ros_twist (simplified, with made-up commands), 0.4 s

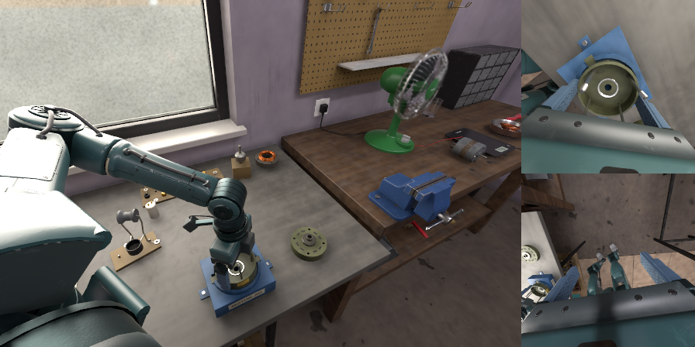R 351 -261 333, 1 0 -100, -37 -93 0, 110. L 322 266 74, 0 0 -100, 97 26 0, 100. Base. Camera 101 48 577, 66 44 -61, 55 -83 0

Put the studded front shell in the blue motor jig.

right_twist: {linear: {x: 0.000, y: 0.000, z: 0.000}, angular: {x: 0.00, y: 0.00, z: 0.00}}
right_gripper: {position: 0.110}
left_twist: {linear: {x: 0.000, y: 0.000, z: -0.004}, angular: {x: 0.00, y: 0.00, z: 0.00}}
left_gripper: {position: 0.090}
cmd_vel: {linear: {x: 0.000, y: 0.000}, angular: {z: 0.000}}
